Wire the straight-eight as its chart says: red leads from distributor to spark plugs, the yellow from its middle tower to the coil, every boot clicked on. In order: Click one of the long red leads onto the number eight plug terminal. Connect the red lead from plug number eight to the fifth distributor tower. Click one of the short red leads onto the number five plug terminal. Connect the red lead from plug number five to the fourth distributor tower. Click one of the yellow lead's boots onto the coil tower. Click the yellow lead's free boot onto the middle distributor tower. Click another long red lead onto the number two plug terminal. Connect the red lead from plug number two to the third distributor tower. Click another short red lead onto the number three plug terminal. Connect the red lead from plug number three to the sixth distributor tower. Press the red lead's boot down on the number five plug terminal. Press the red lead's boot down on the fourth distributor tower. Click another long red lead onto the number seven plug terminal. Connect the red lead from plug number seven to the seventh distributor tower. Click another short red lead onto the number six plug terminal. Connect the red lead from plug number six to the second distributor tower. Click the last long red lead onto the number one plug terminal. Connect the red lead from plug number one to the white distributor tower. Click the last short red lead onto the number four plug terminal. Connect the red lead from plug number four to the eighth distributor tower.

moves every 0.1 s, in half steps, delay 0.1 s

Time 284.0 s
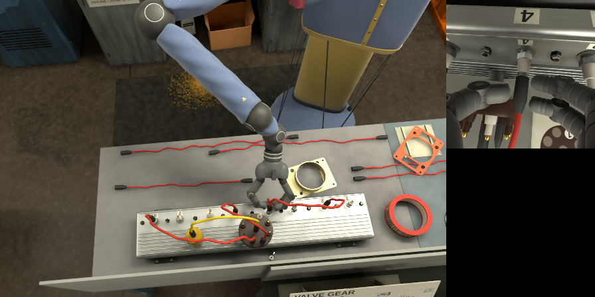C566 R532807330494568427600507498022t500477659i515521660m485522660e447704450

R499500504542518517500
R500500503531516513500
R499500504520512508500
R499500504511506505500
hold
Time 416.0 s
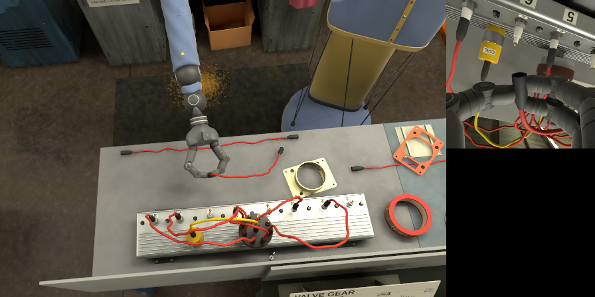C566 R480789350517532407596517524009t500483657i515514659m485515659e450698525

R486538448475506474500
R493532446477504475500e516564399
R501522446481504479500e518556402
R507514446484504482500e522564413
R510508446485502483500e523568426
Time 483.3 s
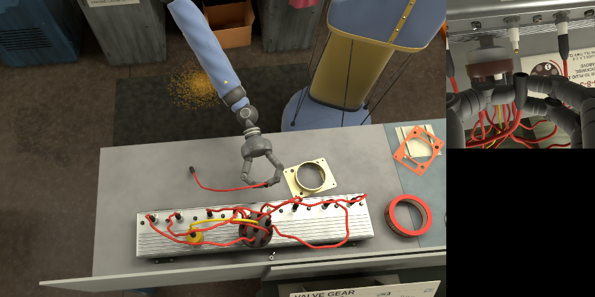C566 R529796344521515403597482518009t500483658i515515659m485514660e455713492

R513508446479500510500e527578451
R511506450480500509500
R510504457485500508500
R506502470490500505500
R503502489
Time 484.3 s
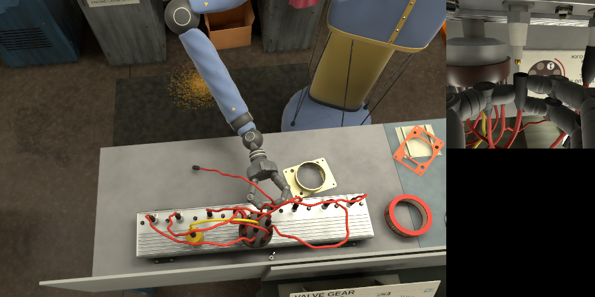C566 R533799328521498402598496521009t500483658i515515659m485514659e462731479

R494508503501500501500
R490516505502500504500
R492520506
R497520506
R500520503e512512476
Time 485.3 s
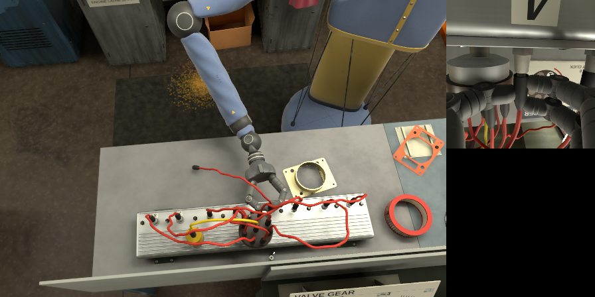C566 R532806328521499402598498521009t500483658i515515659m485514660e463734478

R497522503
hold
hold
R497508503t500512493i500489495m500489495
R497500503t500500501i500499500m500499500
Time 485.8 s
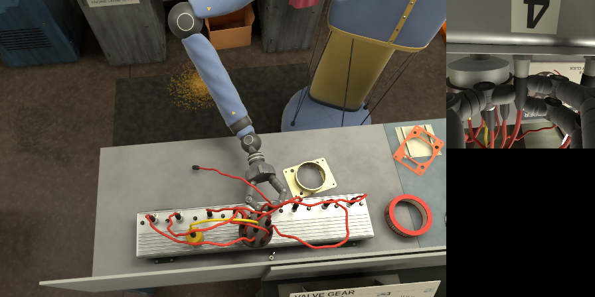C566 R532807328521499402598498521009t500483658i515515659m485514660e464735477

R497498503t500499500i500501500m500501500
Rt500497500i500502500m500502500
Rt500496499i500503499m500503499
R500498503t500493500i500506499m500508499
R498496514i500506500m500509500
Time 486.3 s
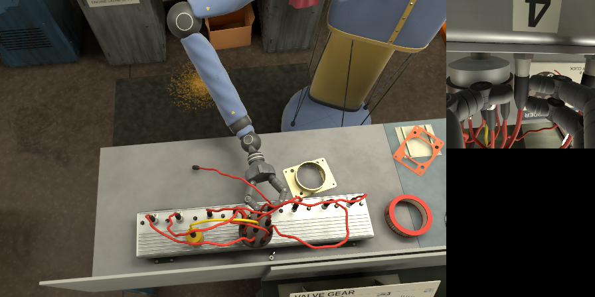C566 R532807328521500402598498521017t500479658i515519660m485517660e463735478

R495496528t500497500m500506500e497494503
R491494541t500499501i500502501
R489490547m500499500
R485488563m500499500e485508554
R482484577500498500500i500499500e479504574
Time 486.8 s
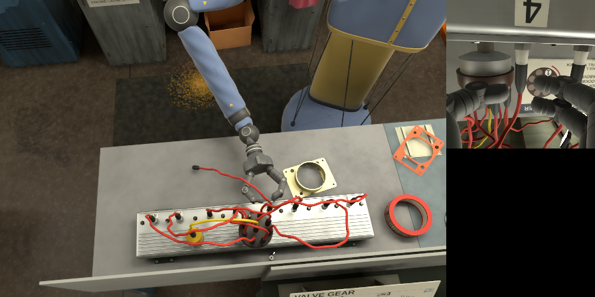C566 R530805337521500402598498521027t500474659i515524660m485524660e461733484

R476482590504496504500
R473478590512494508500
R470476584519488512500
R468476580525482518500
R465478575529478522500
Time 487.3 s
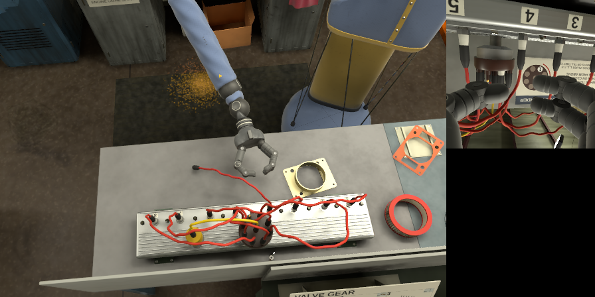C566 R524800359525509404597502525026t500474659i515524660m485524660e453723511

R462478572530474520500e492436605
R454484564532472519500
R439494553530470518500
R425502536527470515500
R410516517524474512500
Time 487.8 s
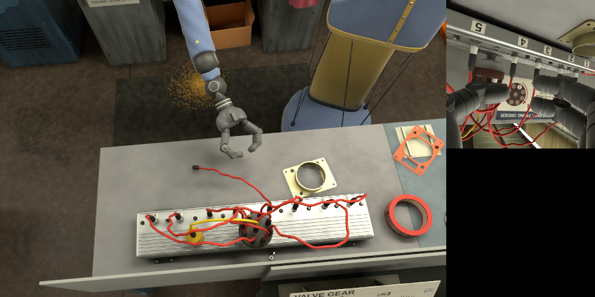C566 R512797378542541419586510550026t500475659i515524660m485524660e451707540

R401524503520476511500
R400526499519474509500e497478436
R398526497517474508500e494478420
R398528497517476508500e496478408
R402534498516478507500e497492404
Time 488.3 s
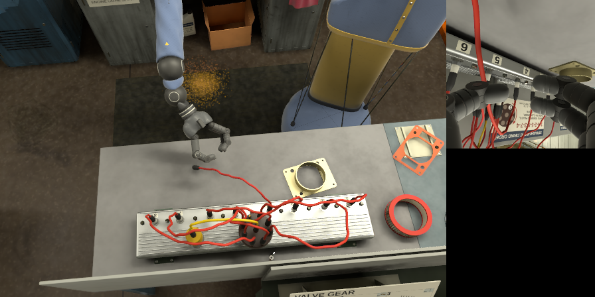C566 R485804379555557439571506570026t500475659i515524660m485524660e451702535

R409540500513480504500e499506402
R418550505511484503500e502514405
R431556509509490503500e505516416
R445552509503494503500
R463538510501496501500
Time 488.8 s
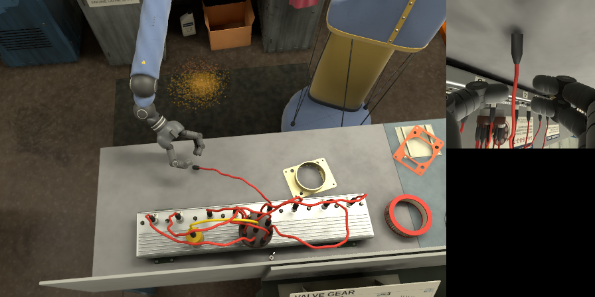C566 R463817381562564454559500580026t500475659i515524660m485524660e451702518

R479522508501498501500
R492508503
hold
hold
Rt500501506i500489504m500489504
Rt500511506
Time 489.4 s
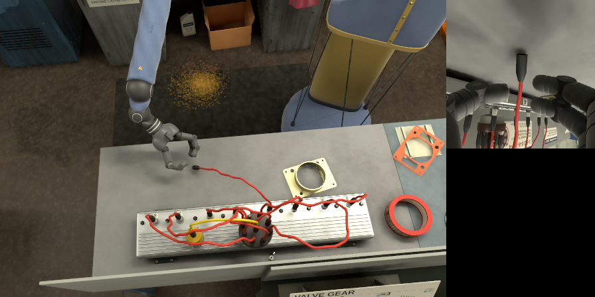C566 R460821382562564455558500581026t500475659i515524660m485524660e451704513

Ri500488504m500489504
Rt500508503i500496505m500495505
Ri500501505m500500505
Rt500500502i500504506m500503506
Rt500499502i500506506m500506506
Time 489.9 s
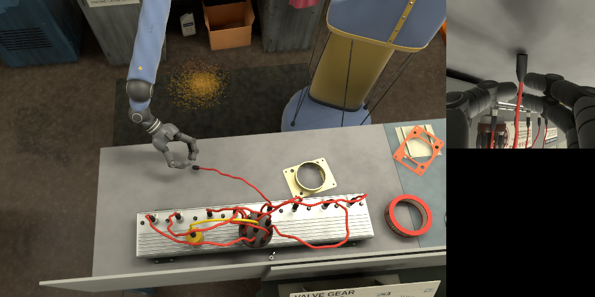C566 R460821382562564455558500581006t500484666i515513668m485513667e451704513

Rt500499502i500506506m500506506
Rt500499502i500507506m500507506
Rt500497503i500506504m500506505
Rt500493506
Rt500491507
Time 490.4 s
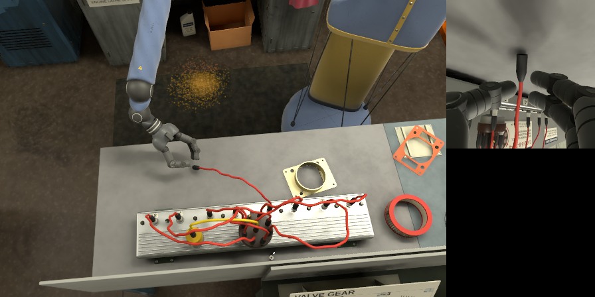C566 R460821382562564455558500581016t500483669i515522676m485522676e451704513

R501502501
R503512500501498501500t500497502
R506524500501496501500
R510528495501496501500
R514526494
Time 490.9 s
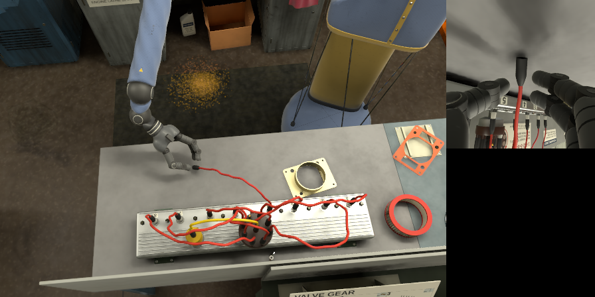C566 R460823381562565456557500582028t500474677i515525678m485524678e451705511

R515520492499498501500
R515516495
R508508497
hold
hold
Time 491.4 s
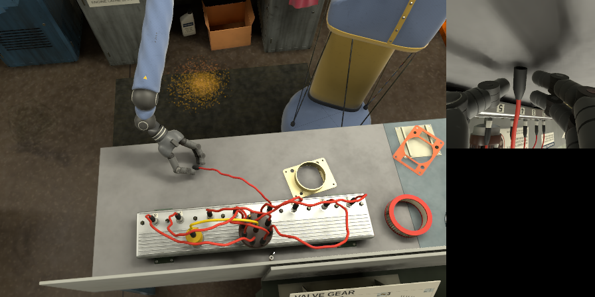C566 R464829379563566458556500583028t500474677i515525678m485524678e452707507

hold
Rt500525494i500478494m500478493
Rt500531489i500475489m500474489
Rt500530489i500475489m500475489
Rt500532483i500475488m500476488
Rt500533482i500476488m500476488
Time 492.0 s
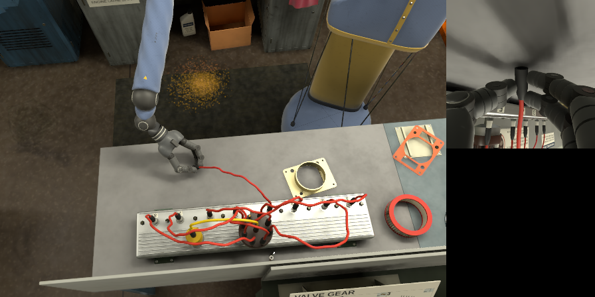C566 R464829379563566458556500583009t500484676i515517676m485515675e452707507

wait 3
Ri500475487
hold
hold
R500490503
R500478503
R500464503
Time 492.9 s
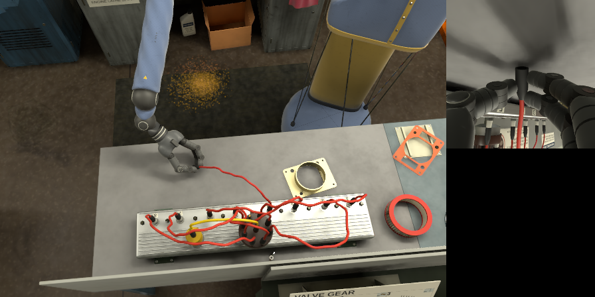C566 R464829379563566458556500583008t500485675i515517676m485515675e452707508

R500456503
R499462501
R499472501
R500488503
hold
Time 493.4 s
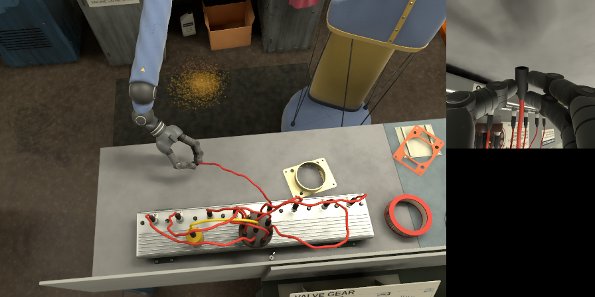C566 R464820379562566458556500583008t500485675i515517676m485515675e451703511

hold
hold
R507492496496504496500
R515484487491508489500
R526474478482514481500
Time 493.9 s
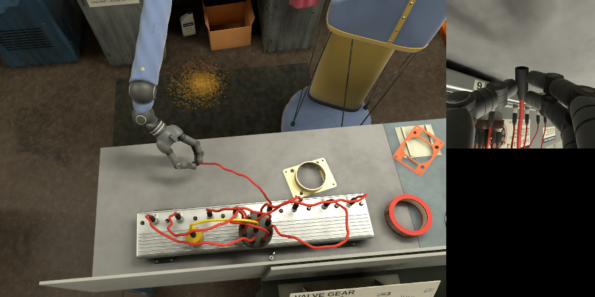C566 R465818378563563455557501582008t500485675i515517676m485515675e451703512

R536464468477518475500e501544523
R537460466474518472500e502544516
R539458465474518470500
R537460466474516470500
R537462466475516468500
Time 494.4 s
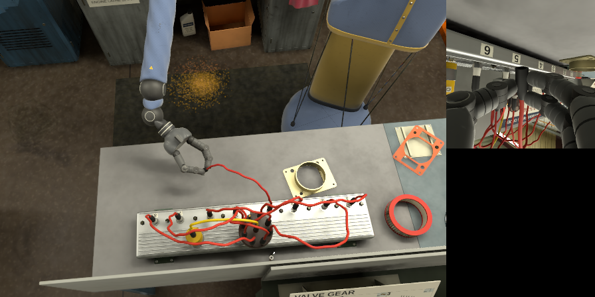C566 R475807368567537435569501572008t500485675i515517676m485515675e451713521

R537462466474514467500
R546458463475516468500
R554456457477520472500
R562454454481524479500
R569456453488528486500e506528476
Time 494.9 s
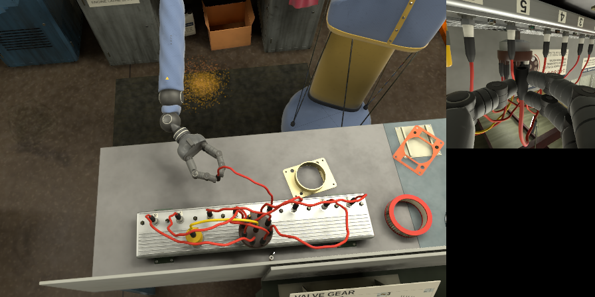C566 R485796357563507422578497563008t500485675i515517676m485515675e453728522

R575456453496530493500e503514473
R578458450497532497500e505516469
R572462450496532499500e507520455
R562470449496528499500
R544480448496518499500
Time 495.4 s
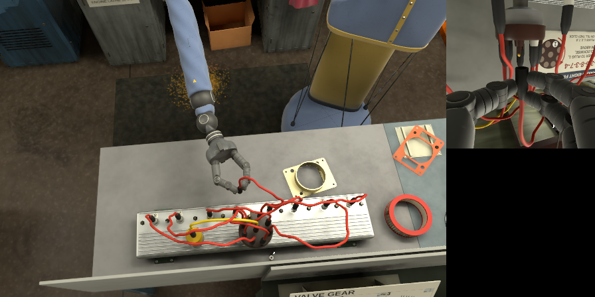C566 R506783341537498407593495537008t500485675i515517676m485515675e454731518

R530490448499510499500
R517496447499506499500
R511498445
R509502453
R505500466
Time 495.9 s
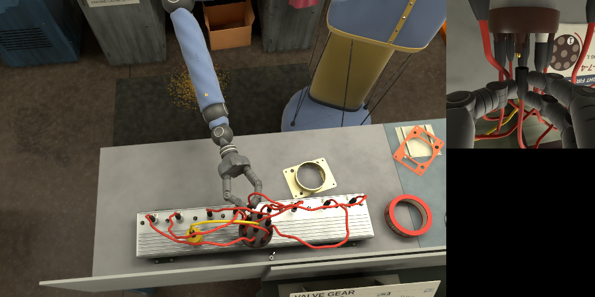C566 R512781325530496405595494530008t500485675i515517676m485515675e457737505

R502498483
R500498497
hold
hold
hold
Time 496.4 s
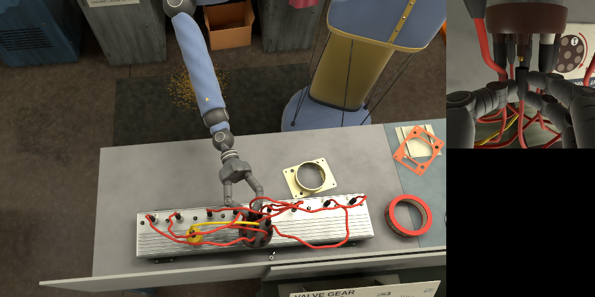C566 R512781322530496405595494530008t500485675i515517676m485515675e458738501

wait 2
R499500501
R499506501497500500500
R497512500494500500500
R497518500
R499522501e511516474
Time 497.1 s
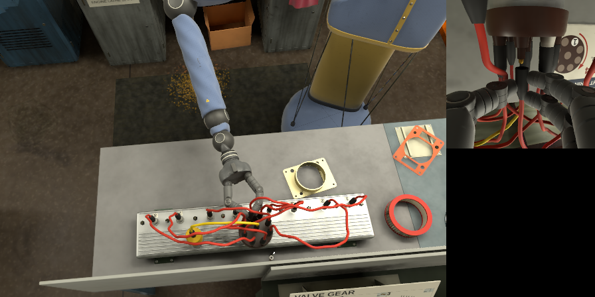C566 R512783321530494405595495530008t500485675i515517675m485515675e458740500

R500524503e509512476
R501526501
R500524500
hold
hold
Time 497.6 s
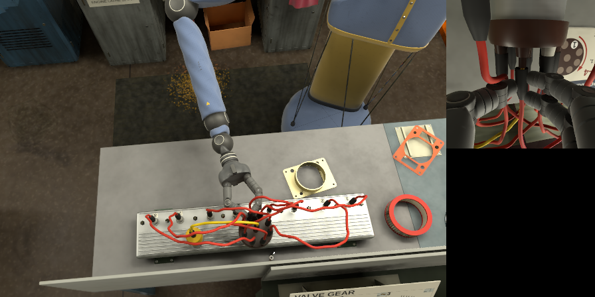C566 R512785322530493405595496531008t500485675i515517675m485515675e459741499

hold
hold
hold
R501504501504502498500
R501494501507502498500
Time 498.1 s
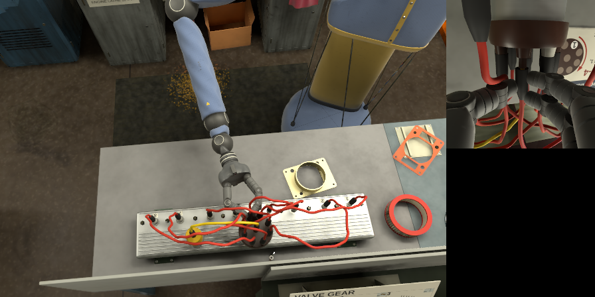C566 R512785322530493405595496531008t500485675i515517675m485515675e459741499

R500486506
R502482513
R502486521503502494500
R501494528504504487500
R501502528505506480500
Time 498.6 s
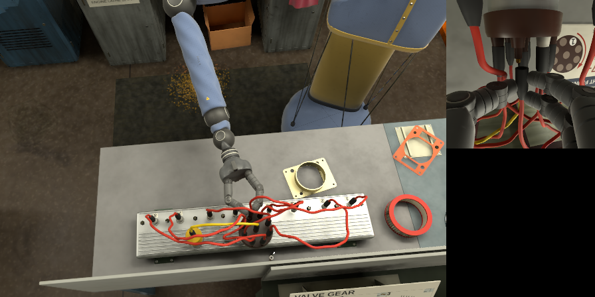C566 R513782324529496404595491529008t500485675i515517675m485515675e458738502

R501508525506506473500
R503514520508504469500
R506516514508506469500
R507518510508508471500e508520486
R506516505508506471500
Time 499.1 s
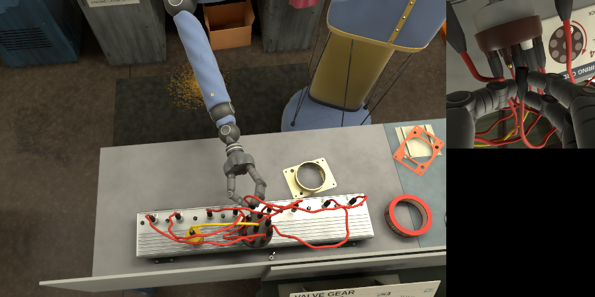C566 R514785329522496403591464522008t500485675i515517675m485515675e458742507

R499512499505504477500
R491510495502502483500
R484504491
R481498491
R480494492
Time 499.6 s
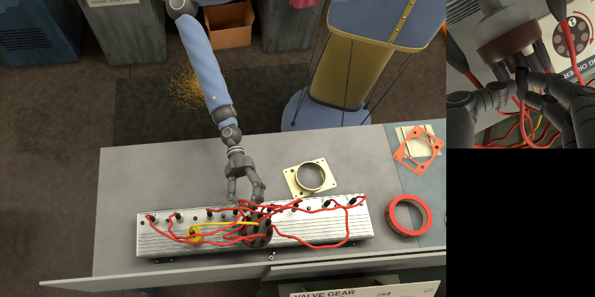C566 R512788328519496402585450518008t500485675i515517675m485515675e459745506

R481490493
R487484496500500500500
R494478495
R498480490
R501484484
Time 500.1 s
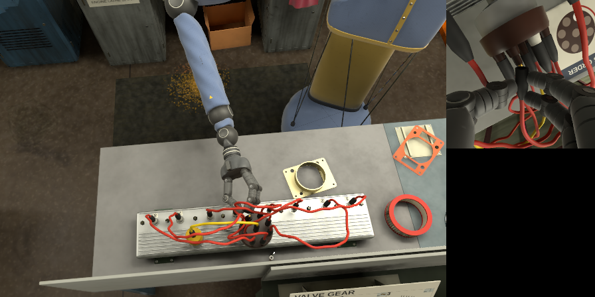C566 R509785325519496402584449518008t500485675i515517675m485515675e459743506

R501494482
R502500480
hold
hold
hold
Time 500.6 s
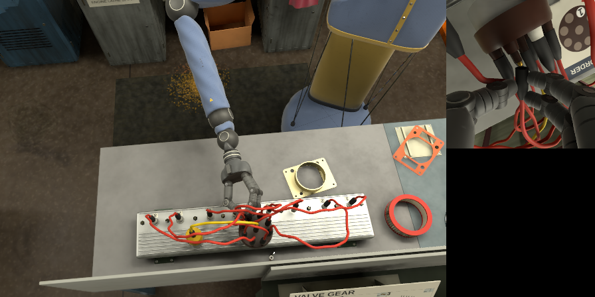C566 R509784322519496402584450518008t500485675i515517675m485515675e459744503

R500500497
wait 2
R501502501497500503500
R503506503495500506500e508510477
R504506501493498516500
R504504498492496526500
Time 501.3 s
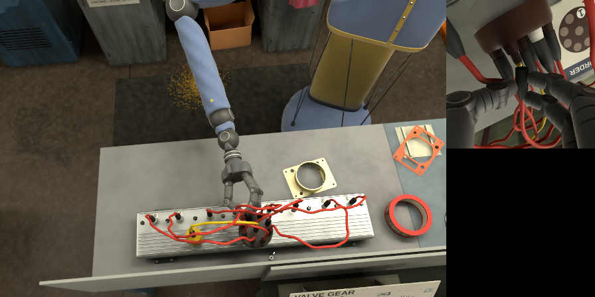C566 R510784322519495402586452519008t500485675i515517675m485515675e459744502

R506504500492496531500
R506502500490494534500
R507502498490494534500
R507502498492494531500
R506504500492494526500
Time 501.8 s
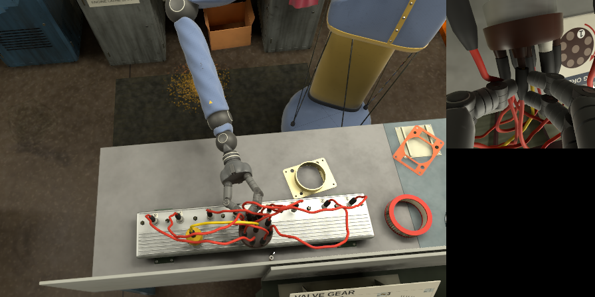C566 R511786322524494403595479524008t500485675i515517675m485515675e459742500

R504506501493494519500
R503506500496496510500
R501506499
hold
hold
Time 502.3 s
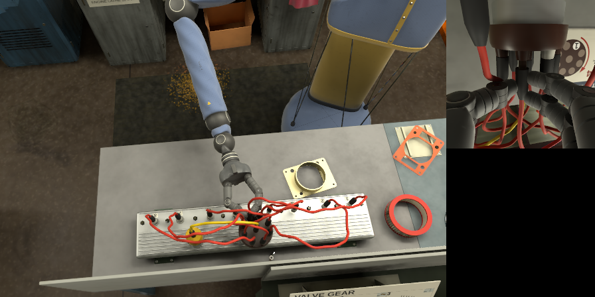C566 R512786322528494404596494528008t500485675i515517675m485515675e459742500

R501514499e508508474
R503522500
R501528501501500501500
R501534501
R500534500
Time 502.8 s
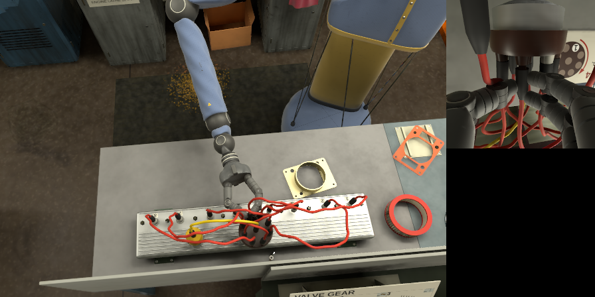C566 R512788322528493404596495528008t500485675i515517675m485515675e459742499

R500538503
R501538501
hold
hold
hold
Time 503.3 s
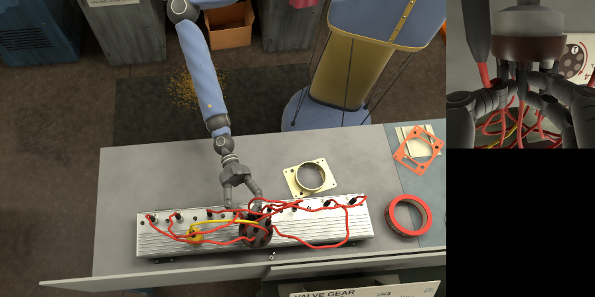C566 R512789322529493404596495529008t500485675i515517675m485515675e460743498

hold
hold
R500522503
R500516503
R500510503
R500506503
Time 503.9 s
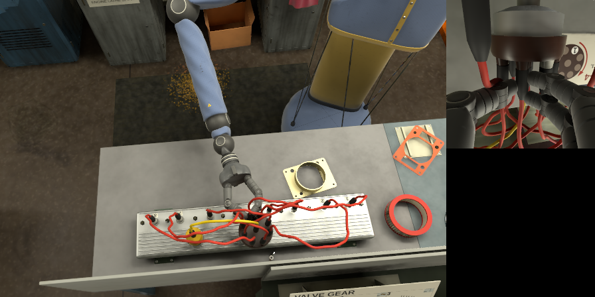C566 R512789322528494404596495529008t500485675i515517675m485515675e460743498

R501504501
hold
hold
Rt500493500i500503500m500507500
Rt500489500i500505500m500510500
Rt500486500i500506500m500513499
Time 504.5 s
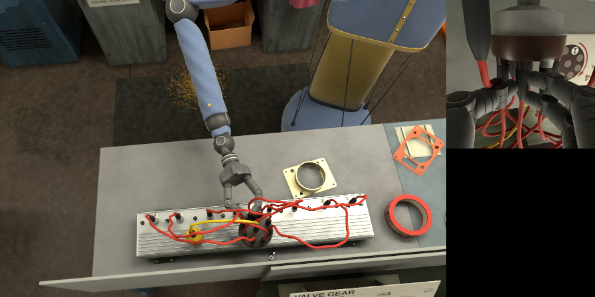C566 R512789322528494404596495528009t500485675i515517675m485516675e459742499

Rt500487500i500507501m500508500
Rt500494501i500508502m500498500
Rt500501502i500509504m500492501
R499508501t500503502i500510505
Rt500502502i500508505m500496500
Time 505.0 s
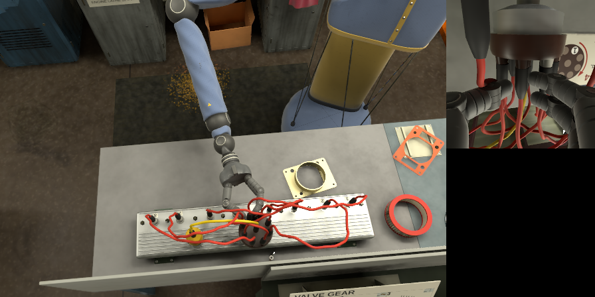C566 R512789322528494404596496529021t500478673i515518673m485525675e459742499

Rt500501501i500507505
Ri500505504
Ri500503503
Ri500503501
R503508500i500502500
R499506507t500498501i500502498
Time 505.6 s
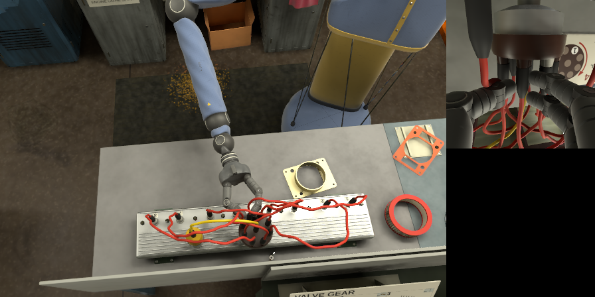C566 R511789322528494404596495529014t500483675i515519677m485519675e459742499

R496502516i500502497
R492492529t500497501i500501496
R490482540t500498500i500499499
R484480551i500499502m500500501
R480480561t500497501i500498504m500500502e490480534
